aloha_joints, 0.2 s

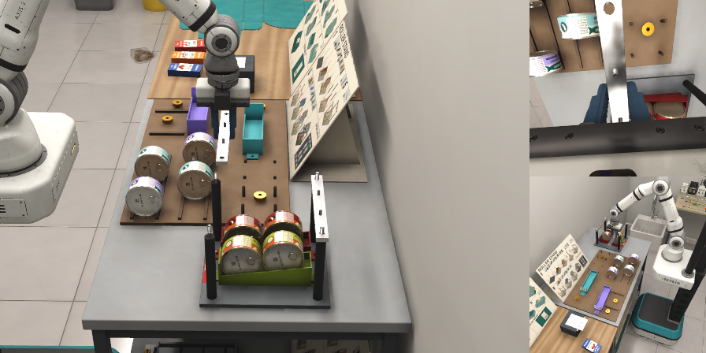R joints -2 22 113 0 44 92, 532 21 225, 0 0 -100, 100 0 0, 23. Torso joints 610. Base. Camera 616 -1439 1044, 0 84 -54, 100 0 1
[-0.041, 0.387, 1.980, 0.006, 0.773, 1.611, 0.21, 0.610, 0.000, 0.000, 0.000]

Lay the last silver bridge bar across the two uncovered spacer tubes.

[0.067, 0.360, 1.983, -0.001, 0.797, 1.507, 0.14, 0.610, 0.000, 0.000, 0.000]
